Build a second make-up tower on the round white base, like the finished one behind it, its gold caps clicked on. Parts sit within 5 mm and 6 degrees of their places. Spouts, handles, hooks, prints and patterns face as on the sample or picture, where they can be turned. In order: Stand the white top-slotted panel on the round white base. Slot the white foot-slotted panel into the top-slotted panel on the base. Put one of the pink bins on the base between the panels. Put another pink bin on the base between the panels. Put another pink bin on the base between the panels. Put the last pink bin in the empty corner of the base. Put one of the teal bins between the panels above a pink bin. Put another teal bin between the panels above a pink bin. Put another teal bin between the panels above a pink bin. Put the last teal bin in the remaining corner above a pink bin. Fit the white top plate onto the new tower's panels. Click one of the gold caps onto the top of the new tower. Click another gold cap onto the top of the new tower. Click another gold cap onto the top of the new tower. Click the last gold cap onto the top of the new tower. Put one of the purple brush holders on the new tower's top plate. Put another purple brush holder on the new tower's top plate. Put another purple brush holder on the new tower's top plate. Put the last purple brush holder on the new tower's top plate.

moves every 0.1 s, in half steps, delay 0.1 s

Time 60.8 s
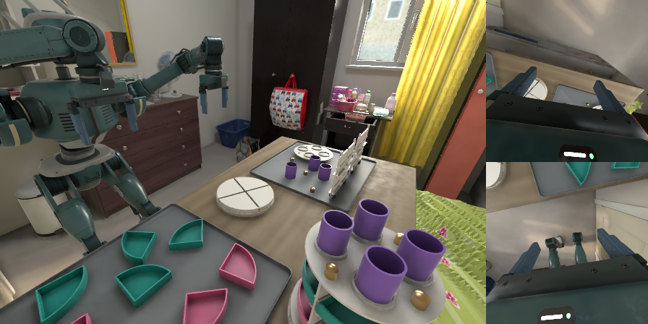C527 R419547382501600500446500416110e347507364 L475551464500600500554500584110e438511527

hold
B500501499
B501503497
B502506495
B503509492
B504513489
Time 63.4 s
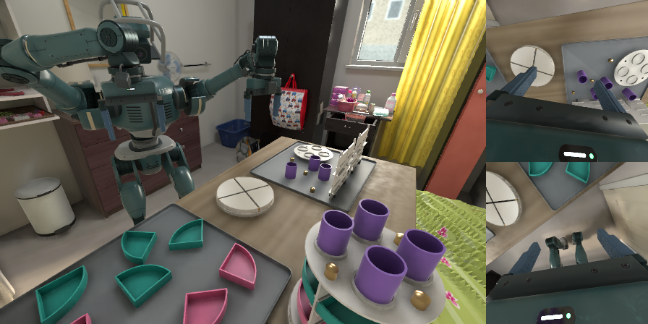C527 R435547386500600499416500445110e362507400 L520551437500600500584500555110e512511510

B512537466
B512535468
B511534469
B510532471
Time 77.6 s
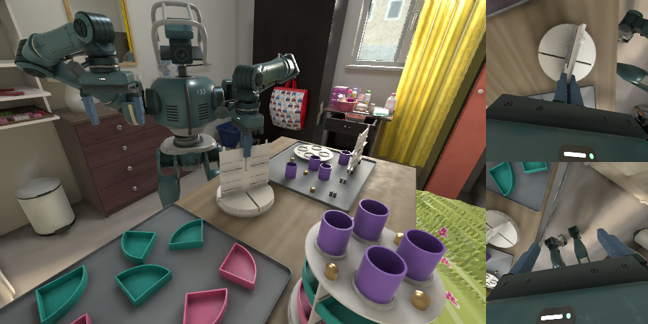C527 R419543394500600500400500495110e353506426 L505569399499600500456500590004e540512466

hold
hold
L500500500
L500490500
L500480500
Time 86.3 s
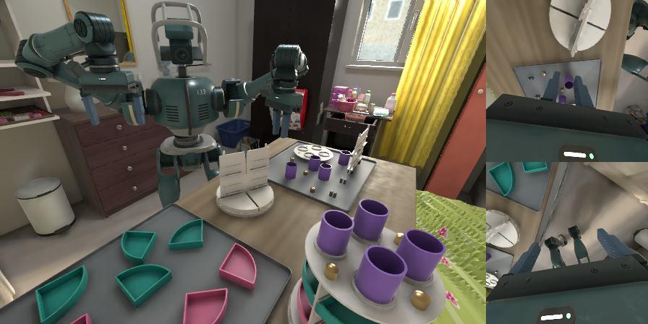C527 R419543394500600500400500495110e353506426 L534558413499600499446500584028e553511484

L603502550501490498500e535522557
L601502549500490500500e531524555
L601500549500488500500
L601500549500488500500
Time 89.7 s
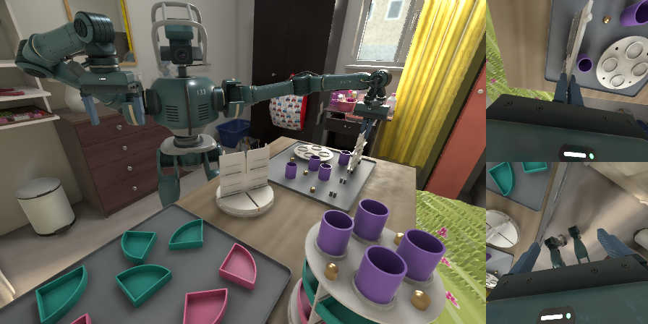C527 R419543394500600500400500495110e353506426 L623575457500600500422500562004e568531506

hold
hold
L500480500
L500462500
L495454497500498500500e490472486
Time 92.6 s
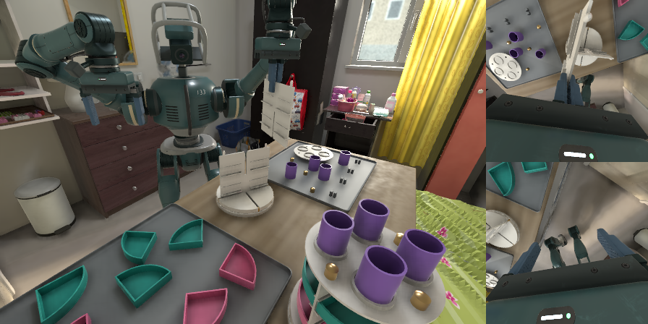C527 R419543394500600500400500495110e353506426 L521525409499600500406499465003e536496480

L412522471500486500500
L434522477499490502500
L456516487499494502500
L480508494500496500500
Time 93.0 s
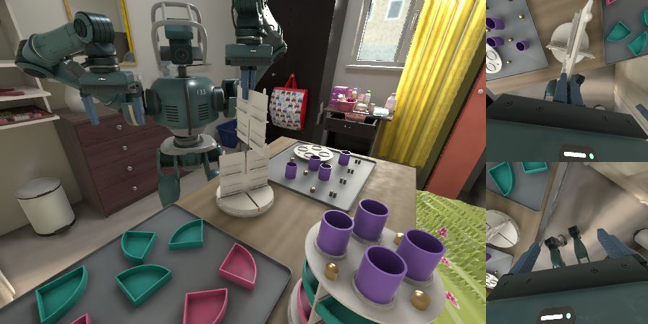C527 R419543394500600500400500495110e353506426 L504529403499600500410499457003e528495472

hold
hold
hold
hold
hold
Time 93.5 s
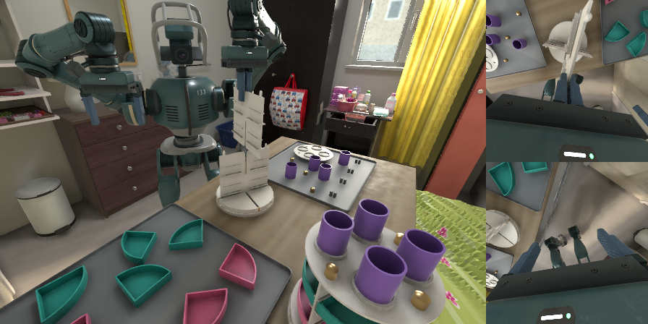C527 R419543394500600500400500495110e353506426 L503529403499600500410499456003e527495471

hold
L500508500
L500516500498500499500
L501518498
L498514499
L498512499
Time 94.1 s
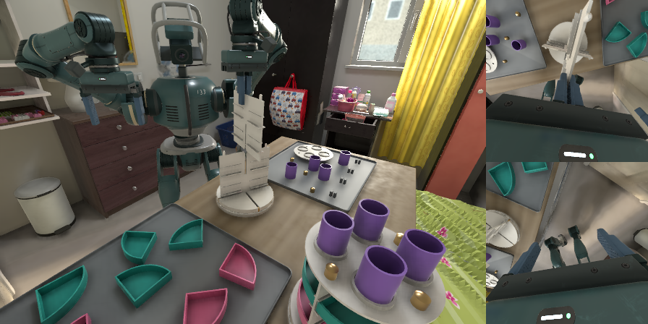C527 R419543394500600500400500495110e353506426 L503532403499600500410499456003e528496472

L500512500
hold
L500502500
L500500500
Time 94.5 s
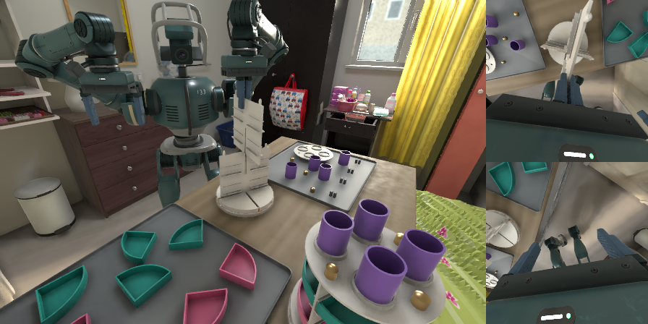C527 R419543394500600500400500495110e353506426 L502535403499600500410499456003e529497472

hold
L500502500
L500516500
L500534500
L500552500e515508502
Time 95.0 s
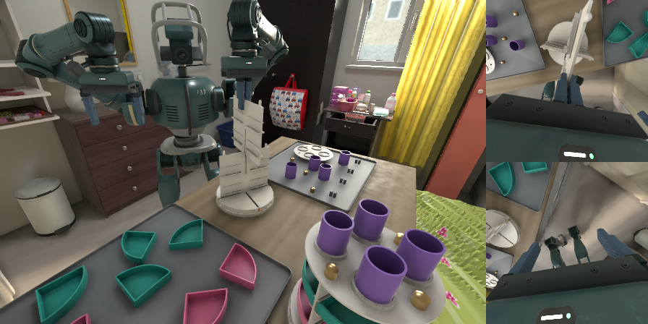C527 R419543394500600500400500495110e353506426 L502536403499600500410499456003e529497472

L500564500e518510502
L500568500
L500570500
L500568500
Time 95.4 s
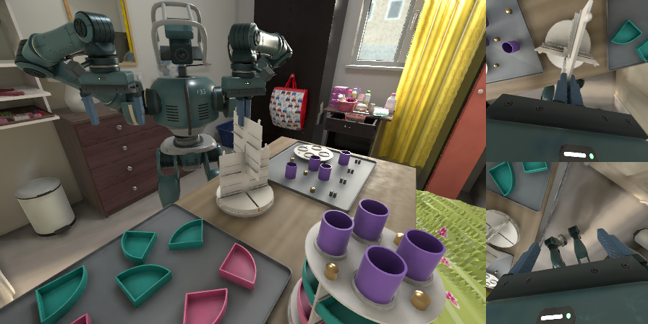C527 R419543394500600500400500495110e353506426 L502549403499600500410499456003e533499472

L502566501
L500562500
L500556500502500501500
L500542500
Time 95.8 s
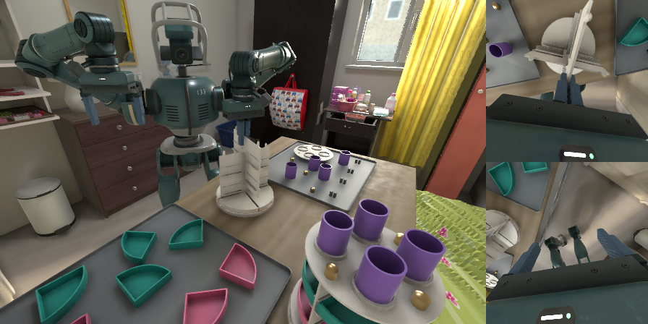C527 R419543394500600500400500495110e353506426 L502563403499600499410499456003e537504470

L500532500
L500524500
L500526500
L501536498e502508497
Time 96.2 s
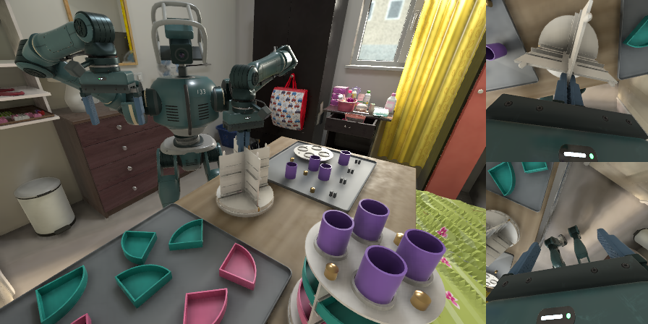C527 R419543394500600500400500495110e353506426 L502570403499600499410499456003e538506469

L503538499e502508497
L503528499
L503516499
L503512499
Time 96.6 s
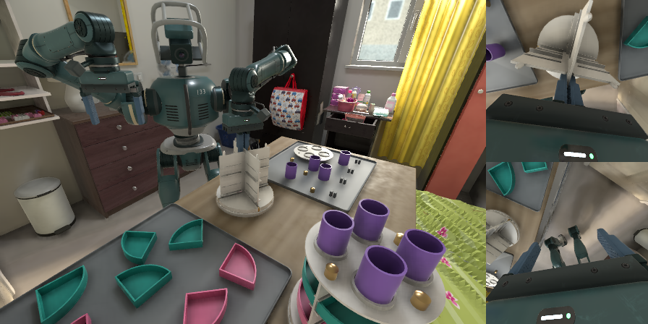C527 R419543394500600500400500495110e353506426 L502571403500600498410499456003e538506469

hold
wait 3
L501518498
L501526498
L501534498
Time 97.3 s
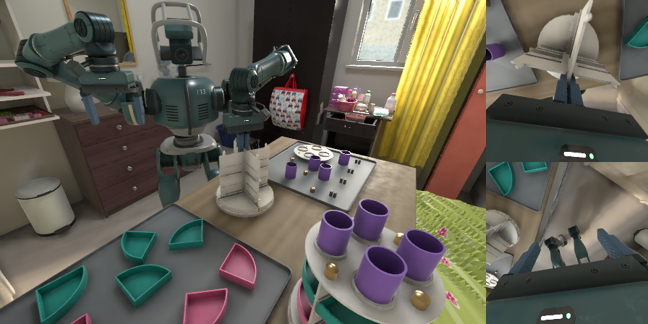C527 R419543394500600500400500495110e353506426 L502571403500600499410499456003e538506469

L503542499
L504546498502502504500
L504548498
L503538499
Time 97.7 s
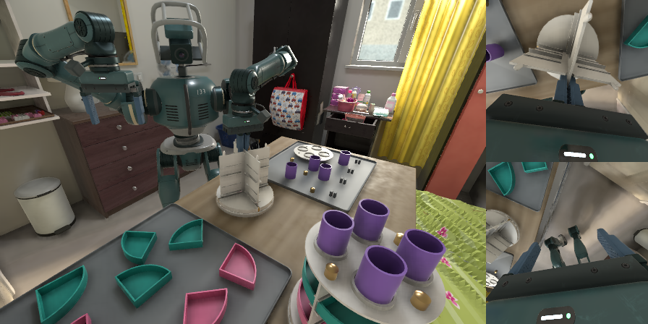C527 R418543395500600500400500495110e353506426 L502572403499600498410498456004e538507469

L502526501
L500514500
L500506500
L500504500503500502500
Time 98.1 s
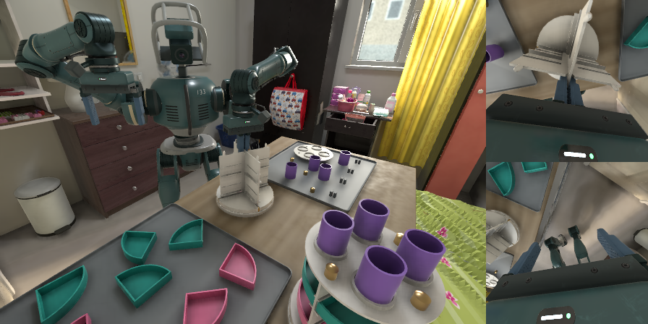C527 R419543394500600500400500495110e353506426 L502572403499600498410499456004e538507469

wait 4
L500500500500500500500
hold
hold
hold
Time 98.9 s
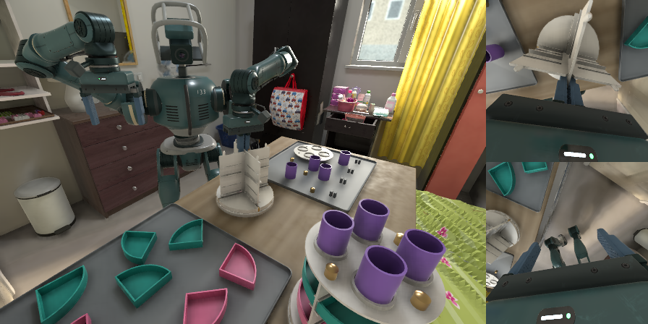C527 R419543394500600500400500495110e353506426 L502572403499600498410499456003e538507469

L500500500500500500517
hold
hold
hold
hold
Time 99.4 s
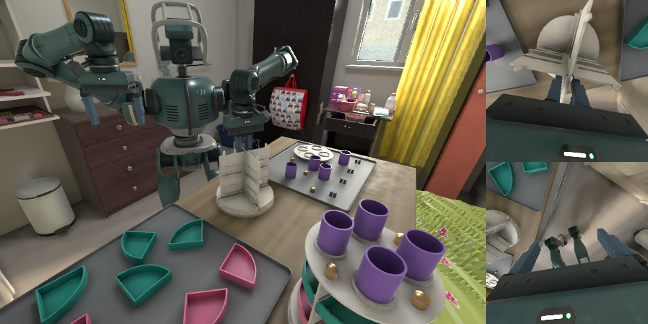C527 R419543394500600500400500495110e353506426 L502572403499600498410499456020e538507469

hold
L500486500502500501500
L500468500503502502540
L500450500502502501540
L501442503500504500540
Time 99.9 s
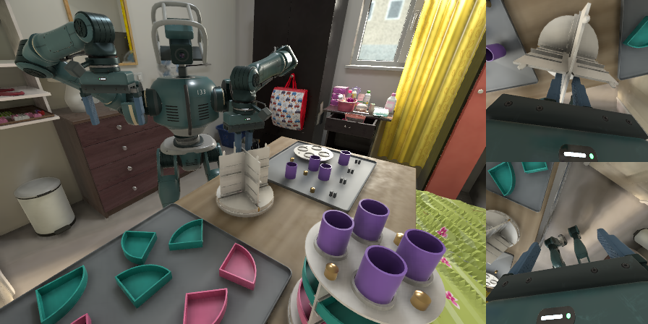C527 R419543394500600500400500495110e353506426 L502569403499600500410499456024e538506470

L511438516498512499540
L522436528500522500540
L526436538500528500540
L523438538501528498540
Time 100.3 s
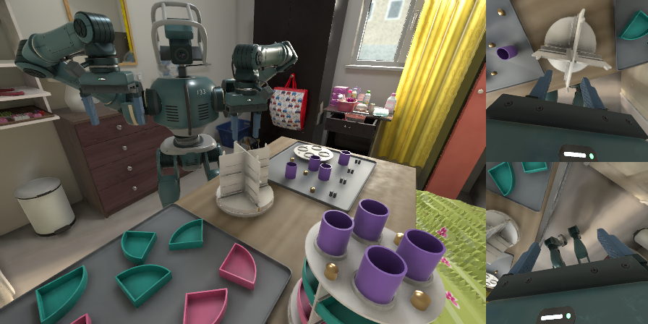C527 R419543394500600500400500495110e353506426 L505556406499600499407499464060e539503474

L518450532501524498540
L514466523501516498532
L509484513
L502496504502502501500
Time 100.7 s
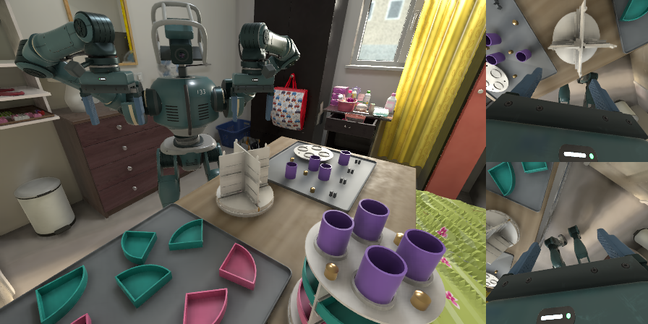C527 R419543394500600500400500495110e353506426 L509545413500600499402499481096e542501480

hold
hold
L500500500
B500498504
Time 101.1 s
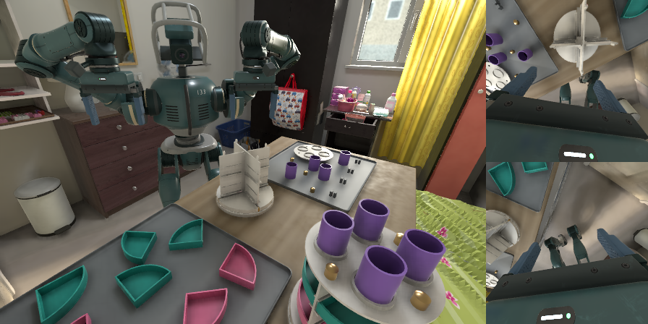C527 R419543394500600500400500495110e353506426 L509545413499600500402499482110e542501480

B501496512
B501492522
B501489531
B502486539
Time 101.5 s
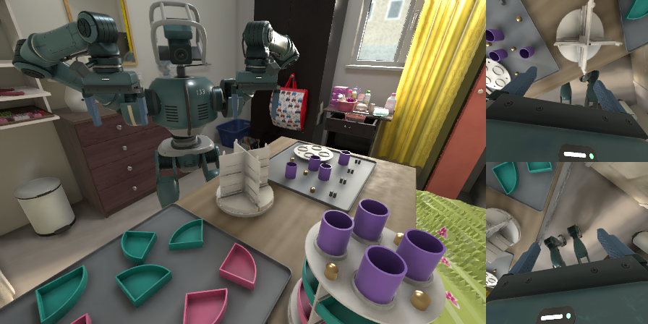C527 R422543392500600500400500490110e354506422 L512545416499600500403499477110e541501483

B503483547
B503481554
B503479560
B504476567
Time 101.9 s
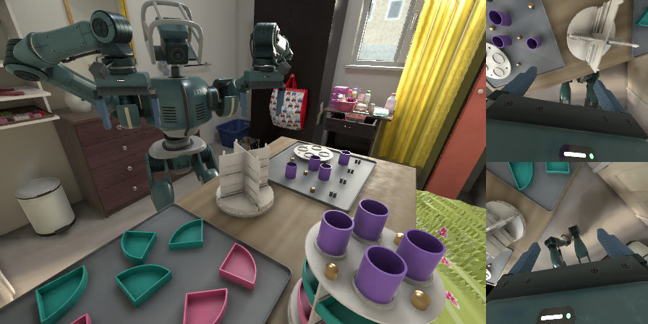C527 R433543388500600500403500476110e361506409 L518545424499600500407499463110e538501495

B505474573
B505473577
B505472579
B505471581
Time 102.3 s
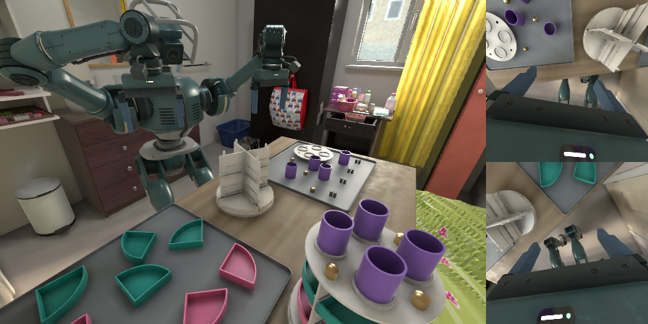C527 R450543385500600500411500455110e375506390 L525545439499600500417499444110e530501511

B505471582
B506471583
B506471583
B505472579
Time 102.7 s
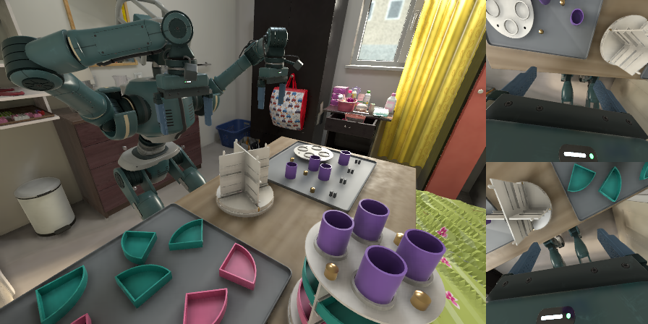C527 R469543386500600500424500434110e395506373 L529544457499600499434499425110e516501528

B505473577
B505474573
B504475569
B503478563
